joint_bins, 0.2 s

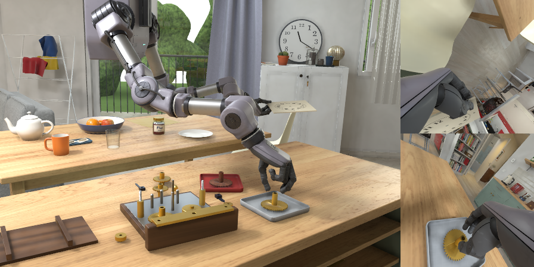R joints 33 31 56 37 -55 -15, 611 -556 912, 4 2 -100, 100 -9 3, 25, tips 15 27 125, 22 67 125, 5 67 125, -11 40 66, -27 37 59. L joints 11 10 96 155 50 38, 626 349 998, 86 46 22, -19 -11 97, 0, tips 15 -40 124, 21 -52 125, 5 -53 125, -11 -54 121, -29 -53 108. Torso joints 537. Base. Camera 529 -1600 1301, -12 97 -23, 99 13 2

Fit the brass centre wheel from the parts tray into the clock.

131 126 120 129 133 123 39 128 132 128 128 125 128 128 125 128 128 128 128 128 128 128 128 128 128 128 128 128 0 128 128 128 128 128 128 128 128 128 128 128 128 128 128 128 128 128 128 128
